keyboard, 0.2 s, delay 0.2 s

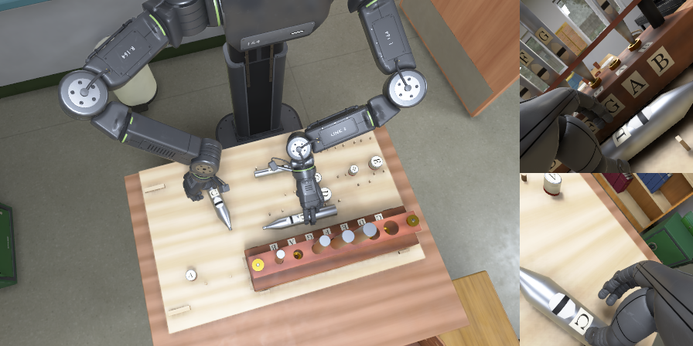R -157 1057 317, 30 94 14, -86 33 -40, 35, tips 13 15 105, 20 63 106, 6 63 105, -8 34 55, -18 33 50. L 122 1078 260, 9 95 -31, -24 32 92, 47, tips 12 -10 105, 20 -69 106, 6 -70 105, -8 -33 55, -18 -32 50. Base. Camera 1133, -1 94 33, 100 1 0

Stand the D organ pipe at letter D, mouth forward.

L> d1 f3 s1
